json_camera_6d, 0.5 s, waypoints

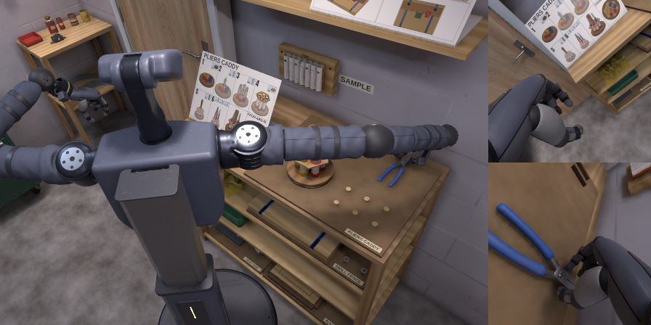R 585 -13 1325, 28 53 80, -71 -45 54, 19, tips 15 23 125, 15 71 125, 6 44 74, -10 40 66, -21 39 60. L -520 -165 1300, 9 71 70, -76 51 -41, 20, tips 15 -22 125, 15 -72 125, 6 -44 74, -10 -40 66, -21 -39 59. Base. Camera 1004, -9 -71 -70
{"right": {"position": [0.585, -0.013, 1.325], "rotation": [-0.644, 0.721, -0.255, -0.714, -0.446, 0.541], "gripper": 0.019, "thumb": [0.015, 0.023, 0.125], "index": [0.015, 0.071, 0.125], "middle": [0.006, 0.044, 0.074], "ring": [-0.010, 0.040, 0.066], "little": [-0.021, 0.039, 0.060]}, "left": {"position": [-0.520, -0.165, 1.300], "rotation": [0.646, 0.495, -0.581, -0.758, 0.507, -0.411], "gripper": 0.020, "thumb": [0.015, -0.022, 0.125], "index": [0.015, -0.072, 0.125], "middle": [0.006, -0.044, 0.074], "ring": [-0.010, -0.040, 0.066], "little": [-0.021, -0.039, 0.059]}, "base": [0.000, 0.000, 0.000]}

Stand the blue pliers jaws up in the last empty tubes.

{"right": {"position": [0.584, -0.012, 1.327], "rotation": [-0.644, 0.721, -0.256, -0.714, -0.445, 0.541], "gripper": 0.013, "thumb": [0.015, 0.026, 0.124], "index": [0.015, 0.062, 0.125], "middle": [0.006, 0.044, 0.075], "ring": [-0.010, 0.040, 0.066], "little": [-0.021, 0.039, 0.060]}, "left": {"position": [-0.521, -0.165, 1.299], "rotation": [0.646, 0.495, -0.581, -0.758, 0.508, -0.410], "gripper": 0.020, "thumb": [0.015, -0.022, 0.125], "index": [0.015, -0.071, 0.125], "middle": [0.006, -0.044, 0.075], "ring": [-0.010, -0.040, 0.066], "little": [-0.021, -0.039, 0.059]}, "base": [0.000, 0.000, 0.000]}
